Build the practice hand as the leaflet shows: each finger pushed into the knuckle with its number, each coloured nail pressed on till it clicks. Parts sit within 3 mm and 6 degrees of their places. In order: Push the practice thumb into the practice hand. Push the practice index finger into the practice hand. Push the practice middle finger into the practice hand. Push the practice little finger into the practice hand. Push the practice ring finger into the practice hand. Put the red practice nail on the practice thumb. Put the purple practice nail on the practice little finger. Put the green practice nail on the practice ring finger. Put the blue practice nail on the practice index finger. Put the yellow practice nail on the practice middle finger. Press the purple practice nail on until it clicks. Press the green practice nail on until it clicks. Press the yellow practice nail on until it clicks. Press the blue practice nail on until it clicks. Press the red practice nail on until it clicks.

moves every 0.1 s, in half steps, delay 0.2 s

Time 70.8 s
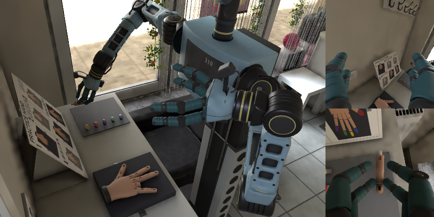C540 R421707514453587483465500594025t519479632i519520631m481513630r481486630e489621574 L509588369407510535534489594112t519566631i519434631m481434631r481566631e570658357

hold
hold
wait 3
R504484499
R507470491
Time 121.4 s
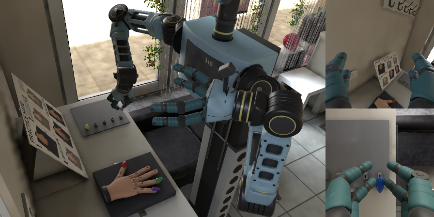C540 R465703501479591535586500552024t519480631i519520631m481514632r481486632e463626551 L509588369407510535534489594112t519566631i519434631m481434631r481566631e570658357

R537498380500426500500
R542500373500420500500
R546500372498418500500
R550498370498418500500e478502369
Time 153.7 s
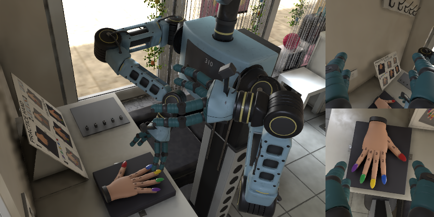C540 R498692419462588472440500580112t519434631i519566631m481566631r481434631e461619478 L509588368407509535534489594112t519566631i519434631m481434631r481566631e570658357

hold
hold
hold
hold
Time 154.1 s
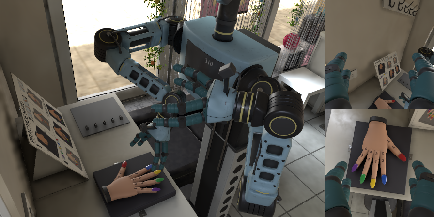C540 R498692419462588472440500580112t519434631i519566631m481566631r481434631e461619478 L509588368407509535534489594112t519566631i519434631m481434631r481566631e570658357

done
